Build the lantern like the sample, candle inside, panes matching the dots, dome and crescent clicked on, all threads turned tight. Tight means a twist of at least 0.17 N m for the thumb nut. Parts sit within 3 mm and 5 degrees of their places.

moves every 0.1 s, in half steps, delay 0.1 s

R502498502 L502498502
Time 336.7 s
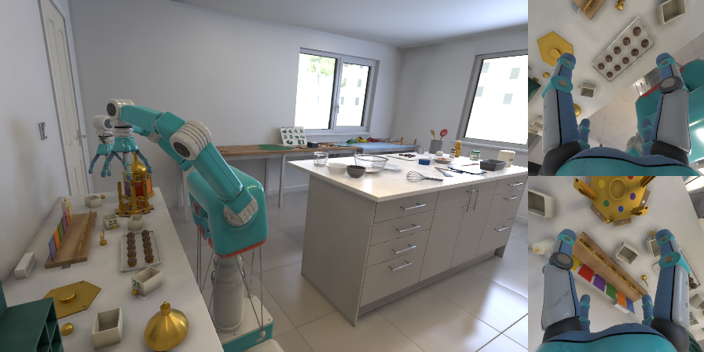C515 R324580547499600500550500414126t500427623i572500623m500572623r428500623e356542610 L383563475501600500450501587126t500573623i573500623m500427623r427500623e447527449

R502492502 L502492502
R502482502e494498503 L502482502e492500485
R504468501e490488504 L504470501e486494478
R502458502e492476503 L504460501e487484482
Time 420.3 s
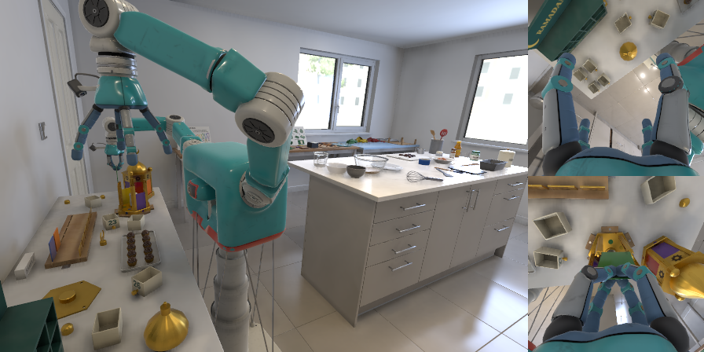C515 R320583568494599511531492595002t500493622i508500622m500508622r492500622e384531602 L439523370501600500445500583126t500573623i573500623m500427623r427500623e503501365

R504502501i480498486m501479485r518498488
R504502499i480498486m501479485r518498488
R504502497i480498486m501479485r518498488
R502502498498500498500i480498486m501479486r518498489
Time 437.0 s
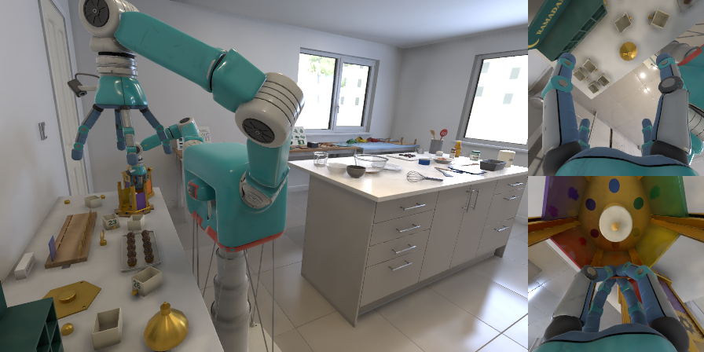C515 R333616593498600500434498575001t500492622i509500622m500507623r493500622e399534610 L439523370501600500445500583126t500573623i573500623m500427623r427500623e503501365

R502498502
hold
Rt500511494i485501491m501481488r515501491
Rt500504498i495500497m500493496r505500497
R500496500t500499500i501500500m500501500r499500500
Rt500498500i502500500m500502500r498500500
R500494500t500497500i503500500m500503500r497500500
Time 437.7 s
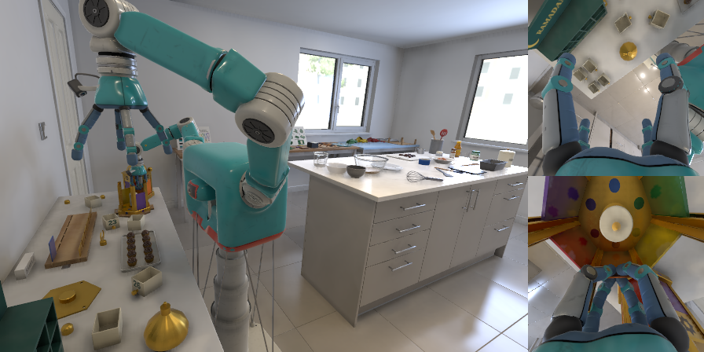C515 R333616593498600500434498575005t500490623i511500623m500509624r491500623e399534610 L439523370501600500445500583126t500573623i573500623m500427623r427500623e503501365

R500484500t500496499i504500499m500504499r496500499
R502470500t500487500i513500500m500515499r487500500
R502450500t500486500i514500500m500516499r486500500
R500430500500502500500t500490500i510500501m500512500r489500501
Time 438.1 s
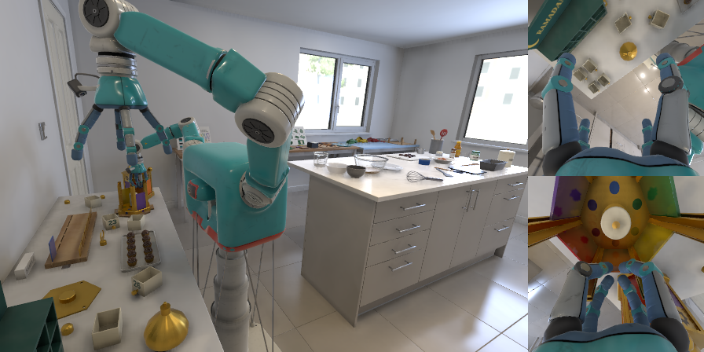C515 R333610593498600500434498575027t500479623i520500622m500519622r481500622e401534611 L439523370501600500445500583126t500573623i573500623m500427623r427500623e503501365

R499412494500506500500t500496500e515502506
R498404484500512500500e507504503
R495420456500516500500
R493448426500518498500
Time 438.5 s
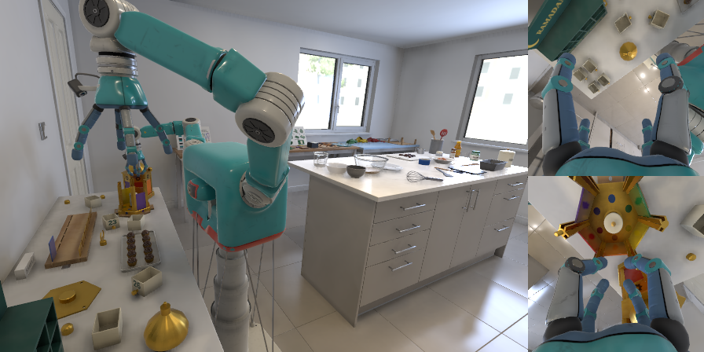C515 R333592588498600500440498580036t500475623i524500623m500525623r476500623e403534611 L439523370501600500445500583126t500573623i573500623m500427623r427500623e503501365

R489480407500520498500
R488506399500522500500
R490516396500522500500
R490518398500522500500
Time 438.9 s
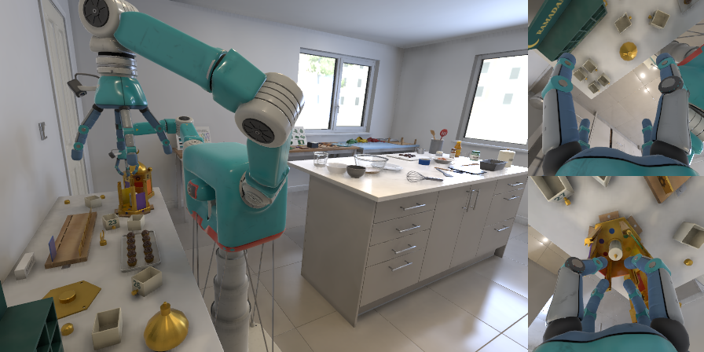C515 R331591566499600501453499589037t500475623i524500623m500525623r476500623e392532606 L439523370501600500445500583126t500573623i573500623m500427623r427500623e503501365

R490518398500522500500
R490518396500522500500
R490518398500522500500
R488516399498522500500
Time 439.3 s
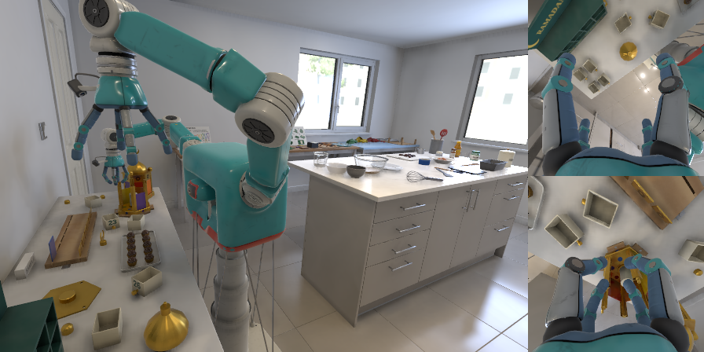C515 R328595544499600502469498595037t500475623i524500623m500525623r476500623e377532597 L439523370501600500445500583126t500573623i573500623m500427623r427500623e503501365

R488514397498522500500e436498437
R490516398500522500500e439496431
R490514398500522500500
R490514398498522500500
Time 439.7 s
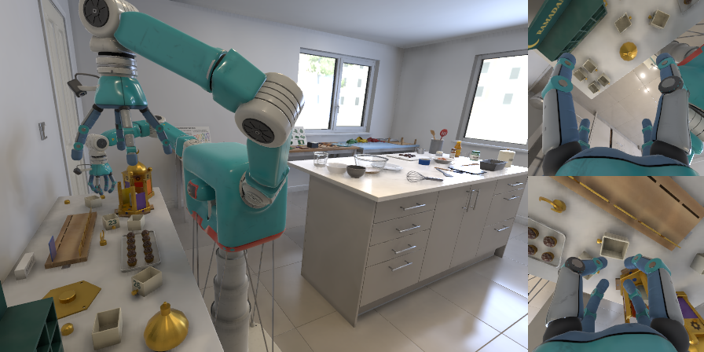C515 R326599521500600501485498599037t500475623i524500623m500525623r476500623e363532581 L439523370501600500445500583126t500573623i573500623m500427623r427500623e503501365

R490516396498522500500
R490516396498522500500
R490514398500522502500
R490514398500522502500
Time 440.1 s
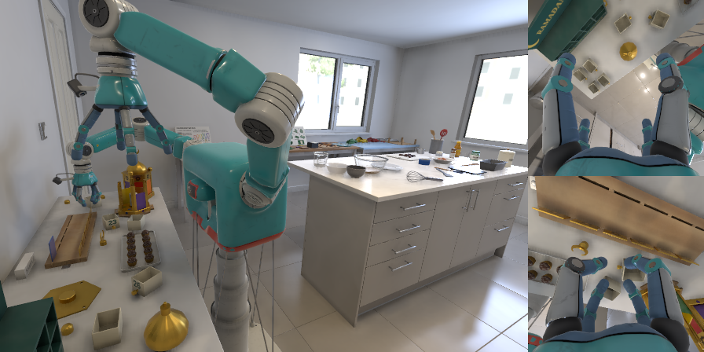C515 R324603498500600501502499600037t500475623i524500623m500525623r476500623e353534562 L439523370501600500445500583126t500573623i573500623m500427623r427500623e503501365

R490514398498522500500
R490516398498522500500e481514402
R490516398500522500500e489516401
R491514400500520500500e494522398
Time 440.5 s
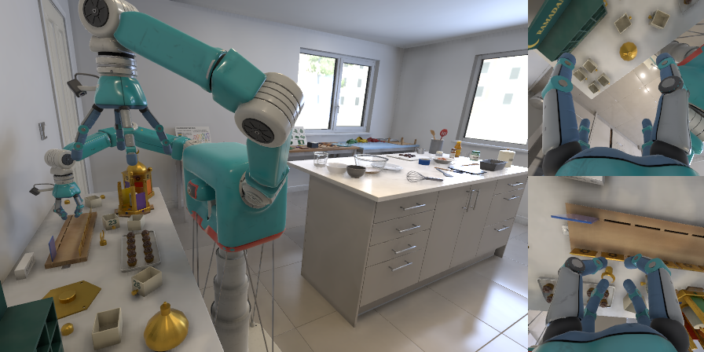C515 R321607475500600501519499598037t500475623i524500623m500525623r476500623e348538540 L439523370501600500445500583126t500573623i573500623m500427623r427500623e503501365

R493516414498516500500e500520409
R495516430498512502500e505520428
R497514454498508502500
R498512476500504500500
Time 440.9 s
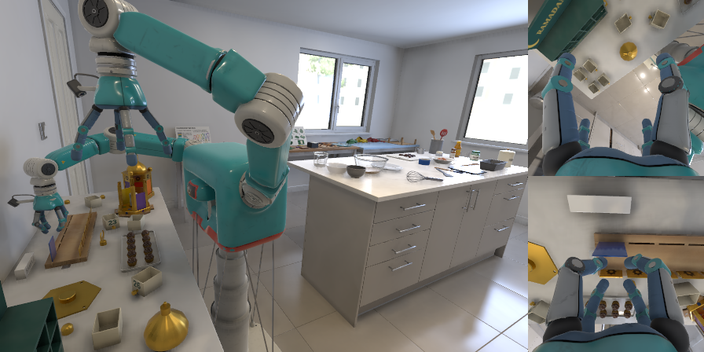C515 R320611459500600500529500596037t500475623i524500623m500525623r476500623e349543524 L439523369501600500445500583126t500573623i573500623m500427623r427500623e503502365

R498506490500502500500
R501502496
hold
hold
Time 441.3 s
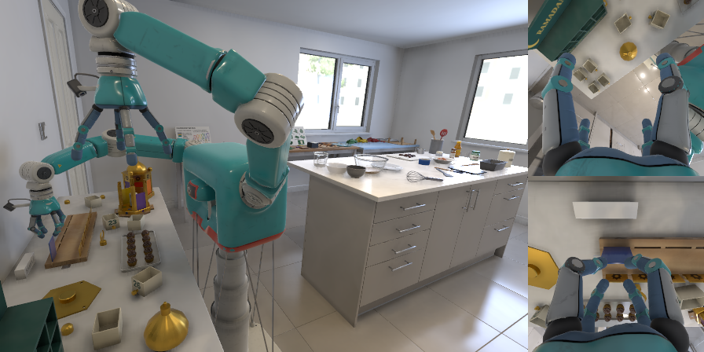C515 R320612457500600500529499596037t500475623i524500623m500525623r476500623e349544521 L439523370501600500445500583126t500573623i573500623m500427623r427500623e503502365

hold
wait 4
R500506502t500504500i496500500m500496500r504500500
R500514502
R500526502498502502500t500504500i495500500r504500500
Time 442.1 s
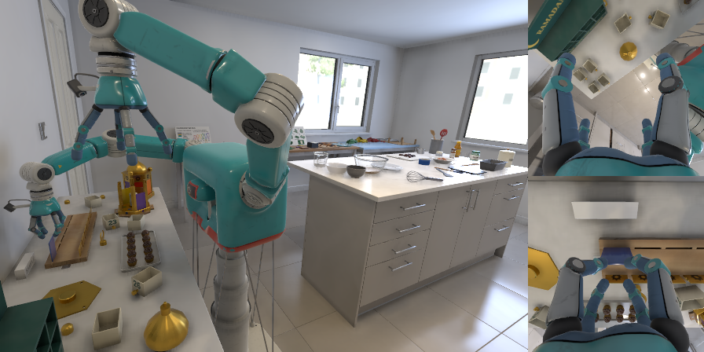C515 R320614457500600500529499596032t500478623i522500623m500523623r478500623e349545521 L439523370501600500445500583126t500573623i573500623m500427623r427500623e503502365

R498530502t500504500i495500500m500496500r504500500
R498526502t500504500i495500500m500496500r504500500
R500518500t500504500i495500500m500496500r505500500
R502508500t500504500i495500500m500496500r505500500
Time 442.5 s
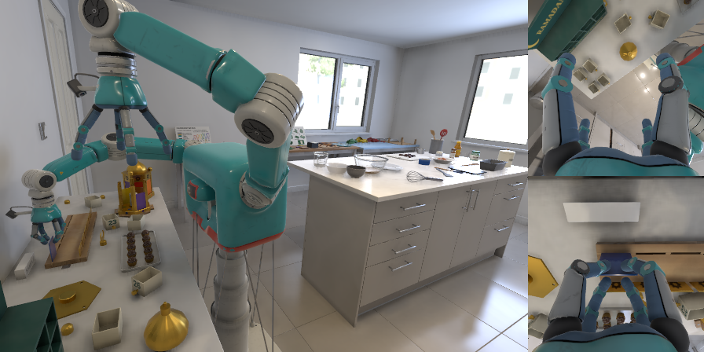C515 R319620457500600500530500595023t500482623i517500623m500518623r482500623e349548521 L439523370501600500445500583126t500573623i573500623m500427623r427500623e503502365

Rt500504500i495500500m500496500r505500500
Rt500504500i495500500m500496500r505500500
Rt500504500i495500500m500496500r505500500
Rt500504500i495500500m500496500r505500500
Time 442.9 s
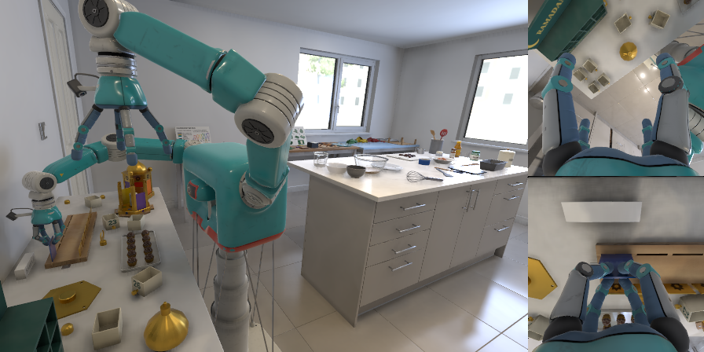C515 R319621457500600500530500595014t500487623i512500623m500514623r488500623e349548521 L439523370501600500445500583126t500573623i573500623m500427623r427500623e503502365

Rt500504500i494500500m500495500r505500500
Rt500504500i494500500m500495500r506500500
Rt500505500i499500499m500495500r501500499
Rt500502499i494500497m500496498r506500497
R500496502t500508495i485500491m500488493r515500491
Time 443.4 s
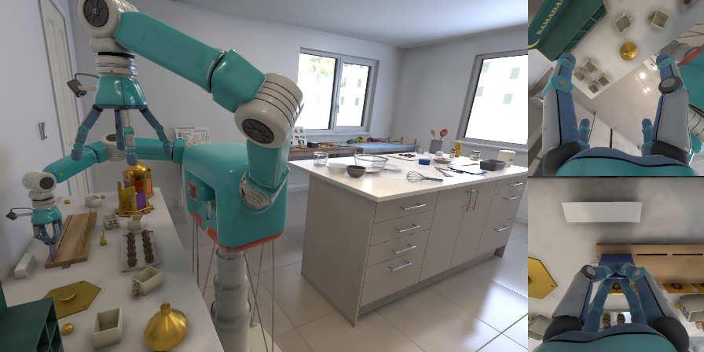C515 R319621457499600500530500595006t500491624i509500624m500510624r490500624e349548521 L439523370501600500445500583126t500573623i573500623m500427623r427500623e503502365

R500484502t500513491i477500485m500481487r523500486
R502468502500498500500t500515490i475500483m500479486r524500484
R503444506500494500500
R504426516500488498500i477500484m500481487
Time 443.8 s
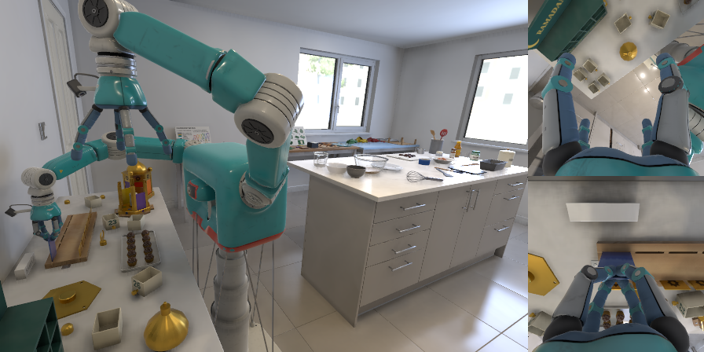C515 R319614458500600500528500596002t500493622i507500623m500508622r492500623e349545522 L439523370501600500445500583126t500573623i573500623m500427623r427500623e503502365

R506418540498482498500
R508422566498476498500
R512438587498472498500
R513456599498470498500
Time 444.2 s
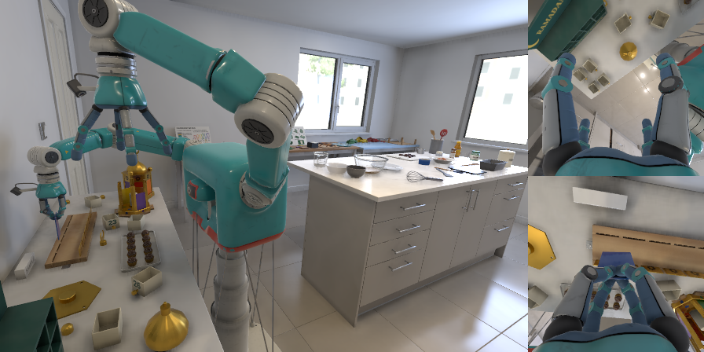C515 R321599471501600498511502599002t500493622i507500623m500508622r492500623e349536538 L439523370501600500445500583126t500573623i573500623m500427623r427500623e503502365

R512466605498470498500
R513468607499470496500
R513470607499472496500e527482595
R512468605497472496500
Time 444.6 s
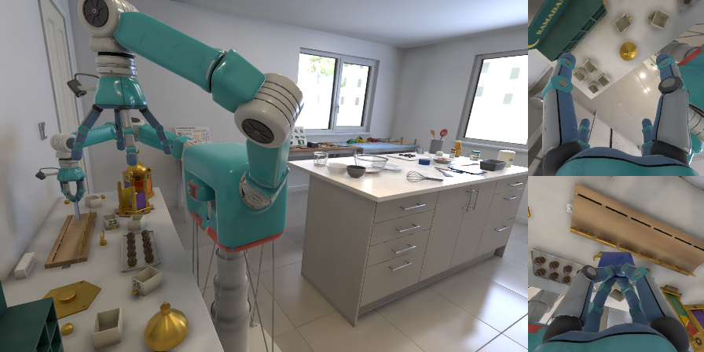C515 R323592494503600497489503599002t500493622i507500623m500508622r492500623e353532561 L439523370501600500445500583126t500573623i573500623m500427623r427500623e503501365

R514468605498470498500
R515470607500470498500
R512470605499470496500
R512470605499470496500
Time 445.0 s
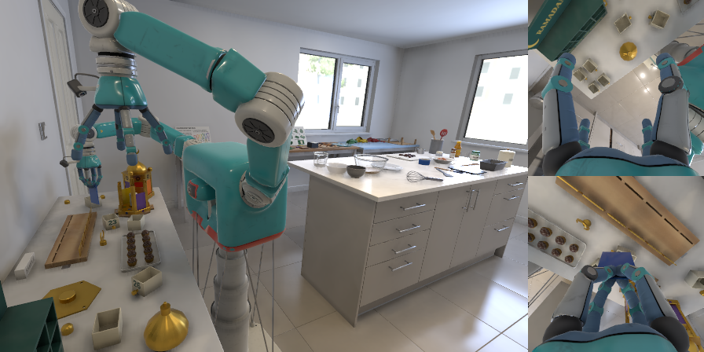C515 R325586515505600497469505595002t500493622i507500623m500508622r492500623e360530576 L439523370501600500445500583126t500573623i573500623m500427623r427500623e503501365

R513468607499470496500
R515468607499470496500
R514472605501470496500
R512478603502472498500
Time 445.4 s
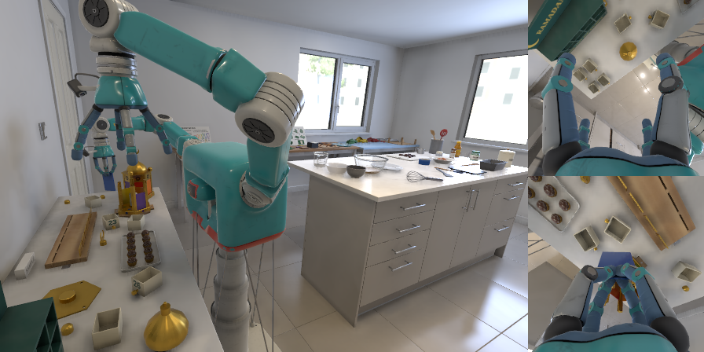C515 R329580541508600498446506584002t500493622i507500623m500508622r492500623e375530594 L439523370501600500445500583126t500573623i573500623m500427623r427500623e503501365

R511484595500476498500
R511492583500480498500
R507498558500486498500
R503502534
